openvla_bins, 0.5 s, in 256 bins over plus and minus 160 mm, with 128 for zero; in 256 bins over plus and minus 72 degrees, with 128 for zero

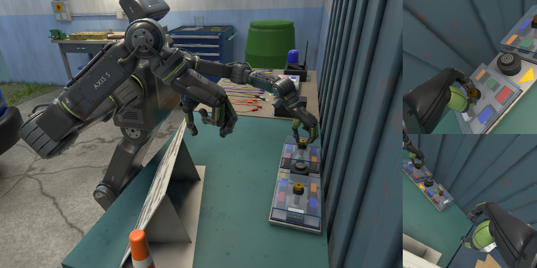R 15 -9 598, 5 88 48, 100 -2 -7, 46, tips 15 16 124, 24 77 126, 6 77 125, -10 40 66, -21 39 59. L 397 26 1092, 5 88 48, -80 -25 54, 19, tips 17 -30 124, 24 -64 125, 6 -64 125, -10 -43 56, -22 -42 51. Base. Camera 660, -5 -88 -48

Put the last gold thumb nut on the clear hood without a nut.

128 128 128 128 128 128 122 128 128 128 128 128 128 128 128 128 128 128 128 128 128 128 128 127 128 131 198 165 10 127 129 129 128 128 128 128 128 128 128 128 128 128 128 128 128 128 128
